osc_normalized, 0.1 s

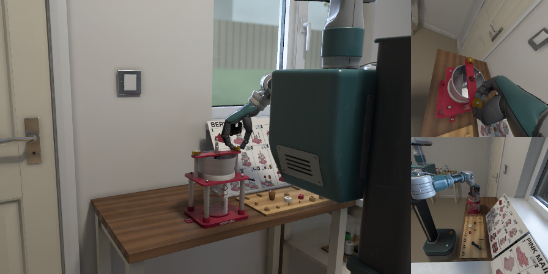R 491 -79 224, -1 0 -100, 56 83 -1, 18, tips 14 31 123, 24 64 125, 6 65 124, -10 40 60, -21 40 54. Base. Camera -410 549 445, 86 -49 -18, -49 -87 2

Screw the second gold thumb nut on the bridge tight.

[-0.004, 0.003, 0.000, -0.004, 0.008, -0.236, 0.93, 0.000, 0.000, 0.000, 0.000, 0.000, 0.000, 0.000, 0.000, 0.000, 0.000, 0.006, -0.003, 0.000, 0.002, -0.007, 0.000, 0.000, 0.000]
